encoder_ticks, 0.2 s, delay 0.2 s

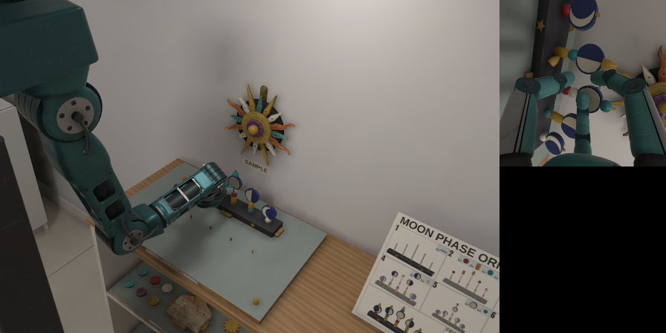R joints 14 7 93 26 -87 -12, 570 -3 132, 85 25 -47, 52 -29 80, 25, tips 0 -21 152, 18 10 153, -18 10 153. Torso joints 803. Base. Camera -302 -552 952, 72 37 -58, 50 -86 8
2204,2128,3111,2345,1059,1908,25,0,-21,152,18,10,153,-18,10,153,803,0,0,2048

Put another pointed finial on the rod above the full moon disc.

2288,2142,2839,2669,1211,1771,25,0,-20,152,18,10,153,-18,10,152,803,0,0,2048
